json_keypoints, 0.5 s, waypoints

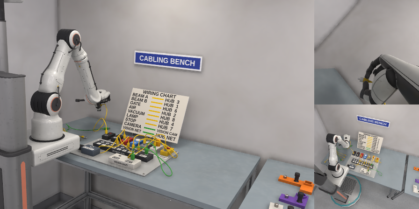R 683 172 151, 57 23 -78, 70 36 62, 0, tips 26 51 154, 29 80 156, 9 64 87, -15 62 78, -32 60 71. Base. Camera -961 -1194 671, 85 47 -22, 50 -87 6
{"arm": {"points": [614.3, 144.5, 245.4, 676.1, 168.8, 145.0, 690.3, 176.0, 157.5], "thumb": [25.8, 50.6, 154.3], "index": [28.8, 79.9, 156.3], "middle": [9.2, 64.5, 87.5], "ring": [-14.6, 61.7, 78.1], "little": [-32.0, 60.1, 71.3]}, "base": [0.0, 0.0, 0.000]}

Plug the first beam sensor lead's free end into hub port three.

{"arm": {"points": [616.0, 145.4, 244.5, 677.6, 169.6, 143.8, 692.1, 176.9, 156.6], "thumb": [26.6, 60.7, 149.3], "index": [27.4, 70.9, 151.3], "middle": [9.2, 64.0, 87.8], "ring": [-14.5, 61.8, 78.4], "little": [-31.4, 60.3, 70.5]}, "base": [-4.9, -1.6, 0.000]}
